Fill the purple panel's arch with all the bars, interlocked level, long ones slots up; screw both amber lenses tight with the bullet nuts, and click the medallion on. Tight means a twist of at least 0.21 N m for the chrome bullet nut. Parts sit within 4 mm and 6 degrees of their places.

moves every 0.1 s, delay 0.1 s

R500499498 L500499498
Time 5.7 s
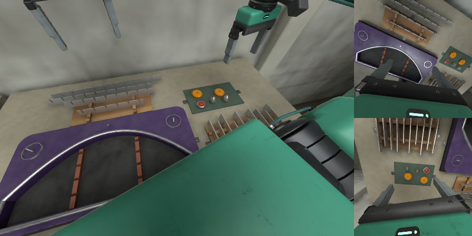C555 R552561354500600500413500451110e633522311 L449539332500600500587500549110e383524280 E470555

B500505495
B500517482
B500532466
B501545453
B502553445
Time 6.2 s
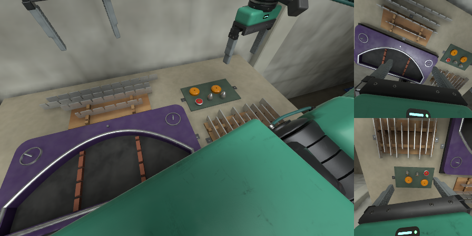C555 R551561353500600500413500451110e632521310 L448538332500600500587500549110e382524279 E470555

B502555443
B501549449
L502500501 B501538460
B501523475
hold
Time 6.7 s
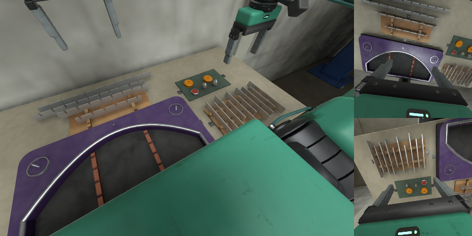C555 R552561354500600500413500451110e634522312 L449538332500600500587500549110e384524281 E470555

hold
R502500500
hold
hold
hold
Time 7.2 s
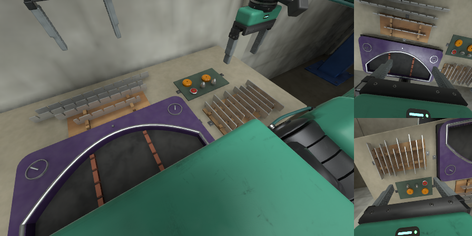C555 R552561354500600500413500451110e633522311 L449538332500600500587500549110e383524280 E470555

hold
hold
hold
hold
E505498
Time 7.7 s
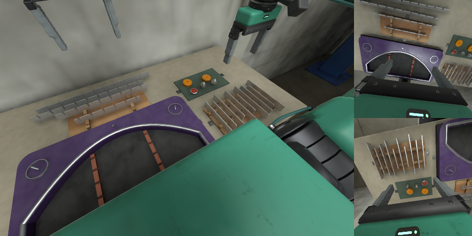C555 R552561354500600500413500451110e633522311 L449538332500600500587500549110e383524280 E470555

E522491
E542483
E552479
E542484
hold
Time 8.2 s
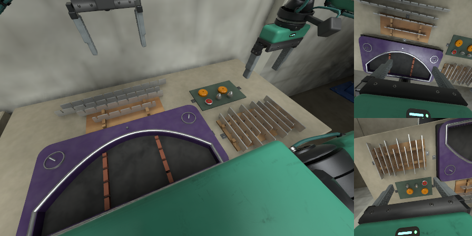C552 R571562342500600500406500466110e644523287 L466540338500600500594500534110e392525297 E480551

hold
hold
hold
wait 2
L497499498e498497498
L492499496e493493494
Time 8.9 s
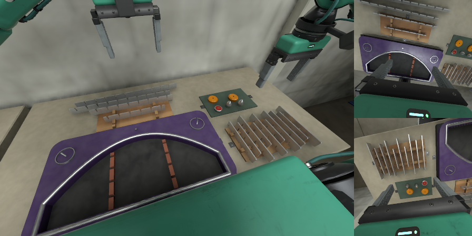C550 R577563338500600500404500472110e647523278 L472540339500600500596500528110e396525303 E483550

L480499492500499500500e481488485
L468500489500498500500e470482475
L456499486500497500500e461478464
L448499483500496500500e458476456
L445500482500496500500e459474449
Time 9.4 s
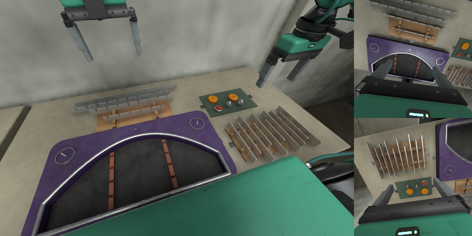C550 R577563338500600500404500472110e647523278 L457540335500600500595500532110e384518292 E483550

L444500482500496500500e463480449
L444499482500497500500e465496457
L444499482500497500500e468502459
L444500482500496500500e471503458
L444499481500496500500e473508460
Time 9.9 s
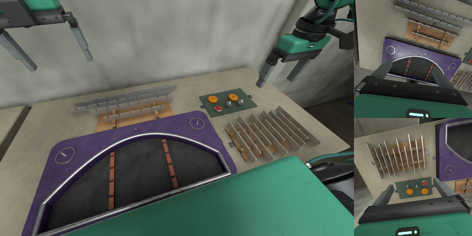C550 R577563338500600500404500472110e647523278 L427541326500600500593500538110e363511267 E483550

L444500481499496500500e475513464
L444500482499496500500e479508461
L444500483500496501500e482508462
L444499482500496501500e483513465
L444500482500496501500e487510466
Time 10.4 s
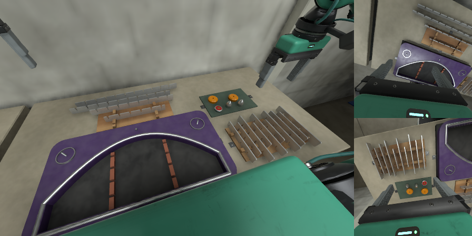C550 R577563338500600500404500472110e647524279 L394541317501600500589499545110e348518241 E483550

L444500482500496501500e489509466
L445499482500497501500e490512471
L445499482500497500500e491515477
L444500483500496500500e492516478
L444500483500496501500e494513481
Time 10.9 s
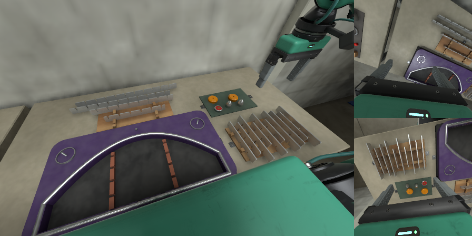C550 R577563338500600500404500472110e647523279 L363541308501600500586499551110e343525225 E483550

L447500483500496501500e496509482
L452499484500497501500e498504484
L461499487500497501500e500500488
L471499490e500500492
L483499494500499501500e501497496
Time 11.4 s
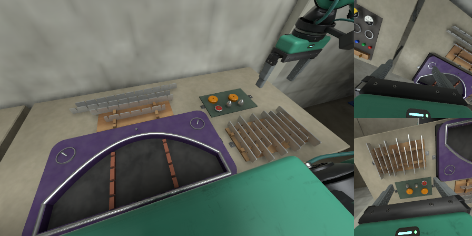C550 R577563338500600500404500472110e648523279 L340542301501600500583499556110e342528217 E483550

L492498497e501497498
Le500499501
hold
hold
hold
hold
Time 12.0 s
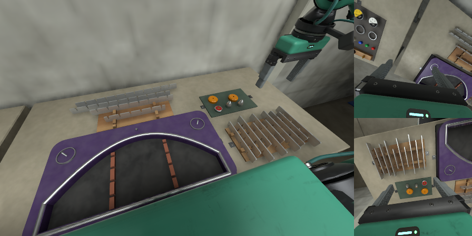C550 R577563338500600500404500472110e648524279 L338542300500600500583500556110e342527217 E483550

hold
L501498498
hold
hold
L501499499
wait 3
R502500500500501501500
R503500501499503503500
R503500503499505505500
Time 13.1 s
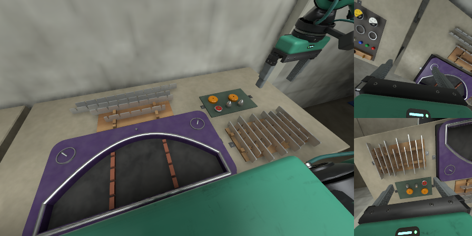C550 R578563338500600500404500472110e648524279 L338541300500600500583500556110e342527216 E483550

R504501504499506506500
R505502505498506507500
R505503506497508508500
R505503508496509509500
R504504509495510511500e504523503
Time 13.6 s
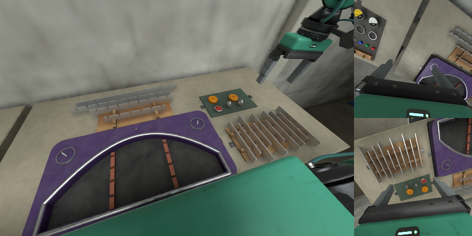C550 R580564342486599497402486485110e651537280 L338541300500600500583500556110e342527216 E483550

R503506510494510512500e504529505
R502507511494510512500e502533509
R501509513492510513500e500536512
R499510514491510514500e498538514
R495511516490510514500e495540517
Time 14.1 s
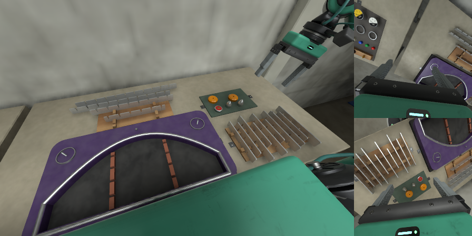C550 R580568349462592489408463507110e651555285 L338541300500600500583500556110e341527216 E483550

R491512517488509514500e491540520
R486512518487507514500e486542525
R481513519486506514500e481544529
R474511520485504513500e476541533
R468510521484502512500
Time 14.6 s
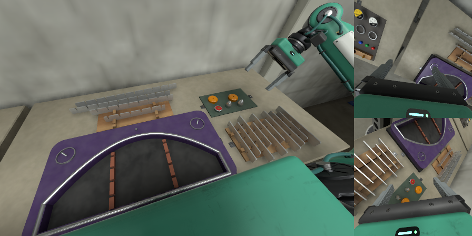C550 R574574358439576478421446529110e646573295 L338541300500600500583500556110e341527216 E483550

R462508521484501511500
R456505520483499509500
R451502518483497507500e456523542
R445499516483495506500e452516542
R440495514484494504500e448510542
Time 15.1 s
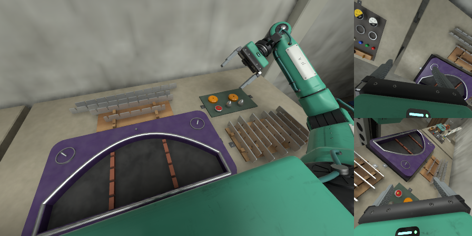C550 R549578370427552455431445548110e622591321 L338541300500600500583500556110e342527216 E483550

R436492511485493501500e443505541
R432493509486494497500e441499539
R428497510487496492500
R426505513490499486500
R424513515493503482500
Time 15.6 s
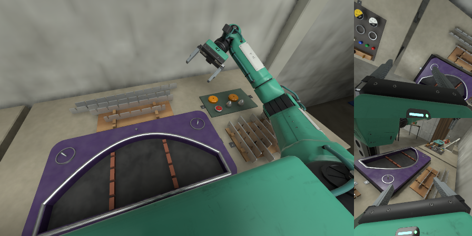C550 R513577377436540435424464553110e590590341 L338541300500600500583500556110e342527216 E483550

R425519514497507478500
R428521511500508476500
R432519508502509476500
R436518506504509477500
R442516504506509477500e440476504
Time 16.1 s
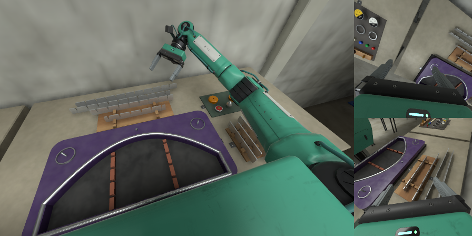C550 R474586384450562440423499563110e558578350 L338541300500600500583500556110e342527216 E483550

R448513503508510477500
R454510502510510479500
R460507502511510481500
R466504502512510482500
R471502503513509483500
